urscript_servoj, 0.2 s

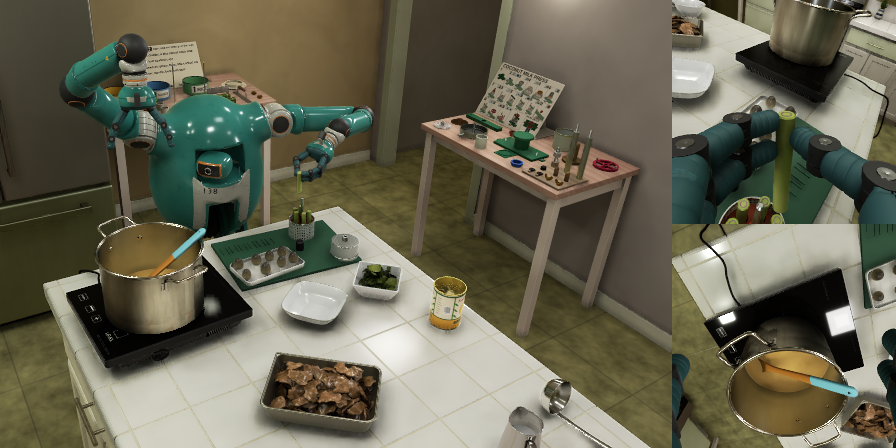R joints 141 72 -93 71 117 -115 -49, 442 -310 422, 11 -2 -99, 18 98 0, 126, tips 0 -75 146, 12 74 147, -12 74 147. L joints 13 87 10 136 -71 31 -93, 392 170 230, 51 -80 -32, -80 -58 17, 6, tips 0 12 145, 12 -11 146, -12 -11 147. Torso joints 480. Base. Camera 2062 -615 1115, -76 42 -50, 45 89 6
servoj([2.4626, 1.2560, -1.6155, 1.2336, 2.0476, -2.0135, -0.8499]) # right
rq_move(0) # right
set_thumb([0.000, -0.075, 0.146]) # right
set_index([0.012, 0.074, 0.147]) # right
set_middle([-0.012, 0.074, 0.147]) # right
servoj([0.2240, 1.5118, 0.1718, 2.3760, -1.2312, 0.5448, -1.6191]) # left
rq_move(243) # left
set_thumb([0.000, 0.012, 0.145]) # left
set_index([0.012, -0.011, 0.146]) # left
set_middle([-0.012, -0.011, 0.147]) # left
set_torso([0.480])
set_base([0.000, 0.000, 0.0000])

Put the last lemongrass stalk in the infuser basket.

servoj([2.4633, 1.2569, -1.6156, 1.2338, 2.0467, -2.0141, -0.8507]) # right
servoj([0.1655, 1.2694, 0.2618, 2.3158, -1.1101, 0.6879, -1.9405]) # left
rq_move(255) # left
set_thumb([0.000, 0.000, 0.139]) # left
set_index([0.012, -0.002, 0.142]) # left
set_middle([-0.012, 0.000, 0.143]) # left
set_base([0.000, 0.000, 0.0002])
